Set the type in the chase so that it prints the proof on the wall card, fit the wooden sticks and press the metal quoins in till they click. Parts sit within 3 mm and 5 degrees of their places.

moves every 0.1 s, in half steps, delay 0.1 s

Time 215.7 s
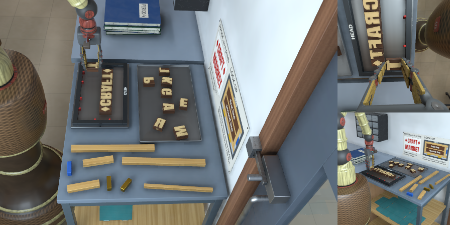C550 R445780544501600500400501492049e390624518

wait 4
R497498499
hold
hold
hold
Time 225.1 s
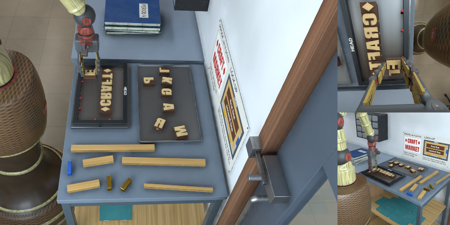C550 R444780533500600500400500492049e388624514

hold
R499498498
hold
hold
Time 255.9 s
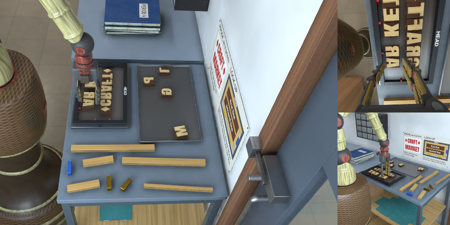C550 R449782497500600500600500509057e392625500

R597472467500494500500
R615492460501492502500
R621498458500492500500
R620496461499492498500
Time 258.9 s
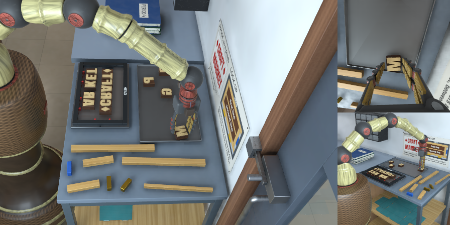C550 R543791470499600500596501529057e451671485

hold
hold
R496496501
hold
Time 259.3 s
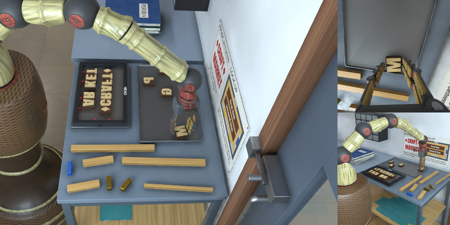C550 R543791470500600500596500529057e451671485

hold
R497496503
R497496503
hold
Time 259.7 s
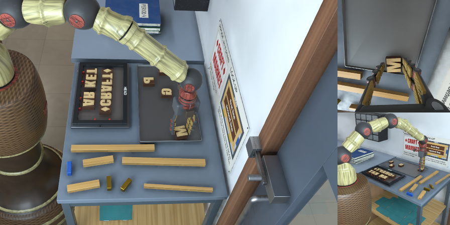C550 R543792470500600500596500529057e451671485

hold
R498496501500500500483
hold
hold
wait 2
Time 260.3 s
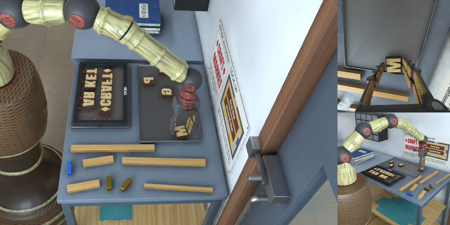C550 R543792470500600500596500529055e451671485

hold
hold
hold
R496486501
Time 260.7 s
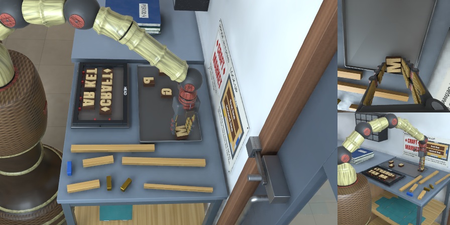C550 R543792470500600500596500529049e451671485

R496466501
R490440502500492500500
R476422504500480500500
R456426507500462500500
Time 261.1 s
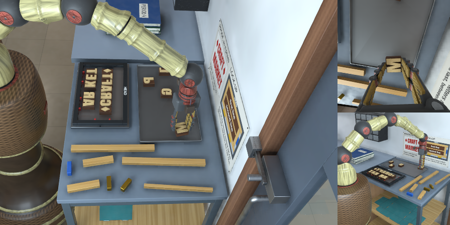C550 R542784470500600500594500533049e449667486

R434450511500440500500
R422478513501426502500
R420492514501422502500
R420498514499420503500
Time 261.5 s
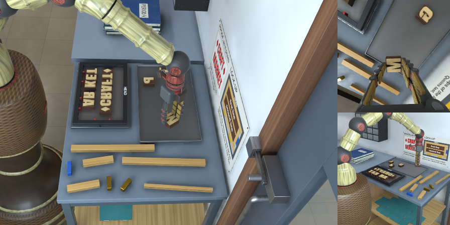C550 R529775472501600500572499570049e439653487

R418498515499420503500
R418496515501420502500
R417496513501422502500
R417498513501422502500
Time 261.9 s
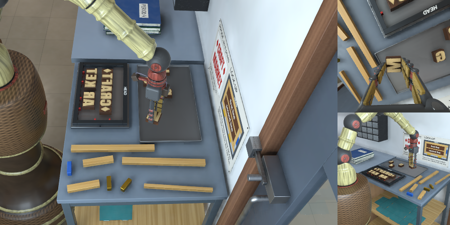C550 R513775475501600500522500597049e429644489

R417498513499422503500
R417496513500420500500
R417496513500420500500
R417496513501420502500
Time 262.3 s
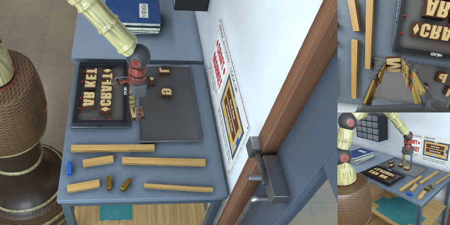C550 R496776478501600500466500594049e418636491

R420498514499422503500
R420498514499422503500
R417498513501420502500
R417496513501420502500
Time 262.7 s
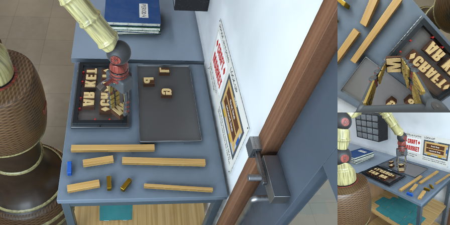C550 R480776480500600500421501561049e408631493

R417498513500422500500
R417500513500426500500
R411508513501432502500
R417512513501450502500
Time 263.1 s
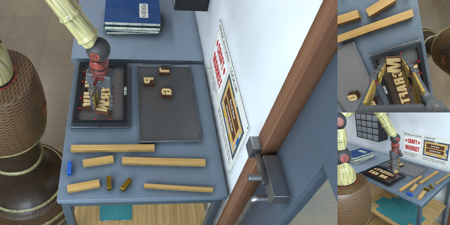C550 R462776483501600500401501511049e397626494

R431516510501472502500
R451514507500488500500
R470510505
R482506502
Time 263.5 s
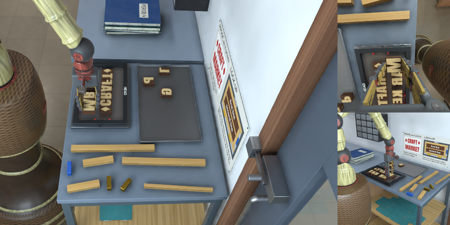C550 R450779485501600500400501492049e390624495

R490502502
R494498500
hold
hold
